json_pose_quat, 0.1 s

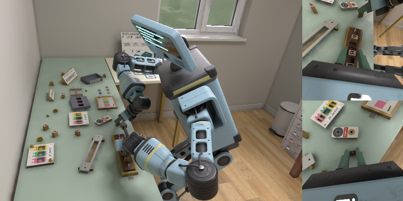R 413 -40 37, 56 -35 -75, -53 -85 0, 21. L 382 196 58, 16 -74 -65, -98 -21 0, 32. Base. Camera 410 1089 803, -13 -86 -48, -99 10 10
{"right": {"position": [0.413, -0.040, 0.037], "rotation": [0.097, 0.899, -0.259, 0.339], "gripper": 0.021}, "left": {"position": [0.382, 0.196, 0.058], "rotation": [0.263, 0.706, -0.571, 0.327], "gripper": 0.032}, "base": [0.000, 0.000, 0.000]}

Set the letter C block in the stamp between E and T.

{"right": {"gripper": 0.015}, "left": {"position": [0.381, 0.196, 0.058], "rotation": [0.263, 0.706, -0.571, 0.326], "gripper": 0.038}}
